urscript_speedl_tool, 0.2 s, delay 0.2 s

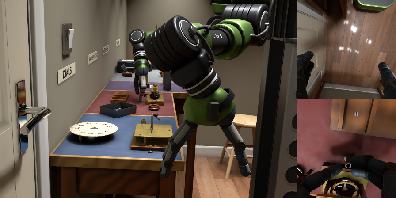R -22 319 1445, 1 100 0, -20 0 98, 14, tips 0 -16 129, 12 15 131, -12 15 131. L 113 266 598, 0 100 0, 100 0 3, 126, tips 0 75 145, 12 -74 147, -12 -74 147. Base. Camera 349, 1 23 97, 100 -3 0

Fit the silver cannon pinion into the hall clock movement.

speedl(in_tool([0.001, 0.001, 0.005, 0.00, 0.00, 0.00]), a=5) # right
rq_move(250) # right
set_thumb([0.000, 0.011, 0.000]) # right
set_index([0.000, -0.010, 0.000]) # right
set_middle([0.000, -0.010, 0.000]) # right
speedl(in_tool([0.000, 0.000, 0.000, 0.00, 0.00, 0.00]), a=5) # left
rq_move(0) # left
set_thumb([0.000, 0.000, 0.000]) # left
set_index([0.000, 0.000, 0.000]) # left
set_middle([0.000, 0.000, 0.000]) # left
set_base([0.000, 0.000, 0.00])
